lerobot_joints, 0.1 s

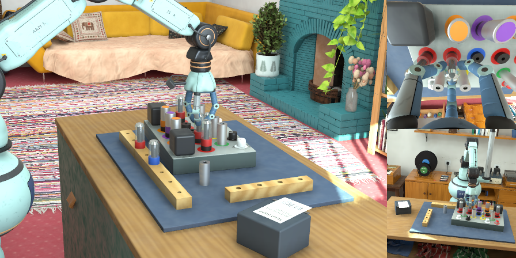R joints -4 42 76 0 57 -51, 598 43 131, 0 0 -100, 58 82 0, 23, tips 0 -18 146, 17 11 145, -16 10 146. Torso joints 311. Base. Camera -72 -1504 646, 37 88 -31, 92 -38 1
{"j1.pos": -4.1, "j2.pos": 41.8, "j3.pos": 75.8, "j4.pos": -0.5, "j5.pos": 57.2, "j6.pos": -50.5, "grip.pos": 16, "thumb_x.pos": 0.0, "thumb_y.pos": -18.4, "thumb_z.pos": 145.6, "index_x.pos": 17.5, "index_y.pos": 10.6, "index_z.pos": 145.5, "middle_x.pos": -16.1, "middle_y.pos": 10.1, "middle_z.pos": 146.0, "t1.pos": 310.8, "forward.pos": 0.0, "left.pos": 0.0, "turn_left.pos": 0.0}

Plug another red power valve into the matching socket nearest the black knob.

{"j1.pos": -4.0, "j2.pos": 41.5, "j3.pos": 75.8, "j4.pos": -0.5, "j5.pos": 57.4, "j6.pos": -50.7, "grip.pos": 13, "thumb_x.pos": 0.0, "thumb_y.pos": 10.4, "thumb_z.pos": 128.0, "index_x.pos": -17.6, "index_y.pos": -9.4, "index_z.pos": 117.5, "middle_x.pos": 19.6, "middle_y.pos": -11.7, "middle_z.pos": 116.0, "t1.pos": 310.8, "forward.pos": 0.0, "left.pos": 0.0, "turn_left.pos": 0.0}
